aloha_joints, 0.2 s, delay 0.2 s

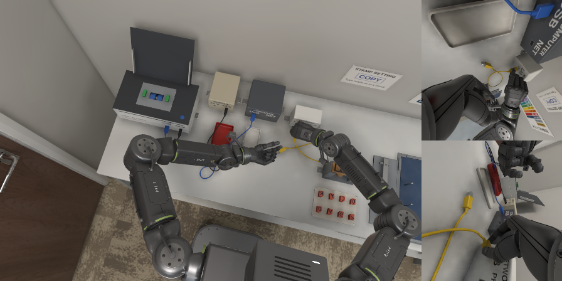R joints 65 39 -82 83 90 -32 -69, 615 -101 46, 55 4 -83, -2 100 4, 3, tips 15 28 104, 14 50 105, 5 38 53, -8 36 47, -18 35 43. L joints 79 39 -116 107 -80 -16 -14, 505 -26 128, 49 -79 38, 1 43 90, 13, tips 13 -21 104, 12 -57 106, 6 -37 62, -9 -34 56, -18 -33 50. Torso joints 763. Base. Camera 140 138 1159, 30 7 -95, 24 -97 1
[1.378, 0.687, -2.031, 1.873, -1.400, -0.287, -0.246, 0.17, 0.013, -0.021, 0.104, 0.012, -0.057, 0.106, 0.006, -0.037, 0.062, -0.009, -0.034, 0.056, -0.018, -0.033, 0.050, 1.132, 0.688, -1.427, 1.448, 1.564, -0.550, -1.207, 0.03, 0.015, 0.028, 0.104, 0.014, 0.050, 0.105, 0.005, 0.038, 0.053, -0.008, 0.036, 0.047, -0.018, 0.035, 0.043, 0.763, 0.000, 0.000, 0.000]

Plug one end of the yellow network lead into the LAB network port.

[1.377, 0.684, -2.029, 1.866, -1.410, -0.285, -0.235, 0.16, 0.013, -0.021, 0.104, 0.013, -0.056, 0.106, 0.006, -0.037, 0.062, -0.009, -0.034, 0.055, -0.018, -0.033, 0.050, 1.130, 0.662, -1.408, 1.391, 1.605, -0.567, -1.264, 0.00, 0.018, 0.052, 0.093, 0.018, 0.026, 0.093, 0.005, 0.037, 0.054, -0.008, 0.036, 0.047, -0.018, 0.035, 0.043, 0.763, 0.000, 0.000, 0.000]
